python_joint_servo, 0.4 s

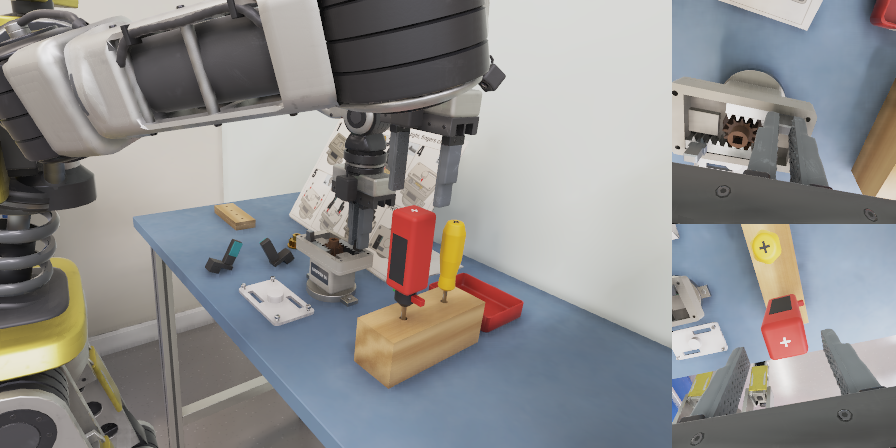R joints 112 57 -98 106 -76 97 -138, 419 -262 1105, 0 0 -100, 11 -99 0, 66. L joints 99 -6 -112 67 108 -73 74, 464 -76 958, 0 0 -100, 10 -99 0, 11. Torso joints 455. Base. Camera 46 -682 1256, 49 80 -35, 86 -50 6
right.servo_j([1.958, 1.003, -1.711, 1.848, -1.320, 1.694, -2.410])
right.gripper.move(0.066)
left.servo_j([1.723, -0.102, -1.956, 1.161, 1.881, -1.272, 1.287])
left.gripper.move(0.011)
torso.move(0.455)
base.move(0.000, 0.000, 0.000)

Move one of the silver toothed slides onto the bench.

left.servo_j([1.743, -0.096, -1.938, 1.166, 1.890, -1.295, 1.286])
left.gripper.move(0.000)
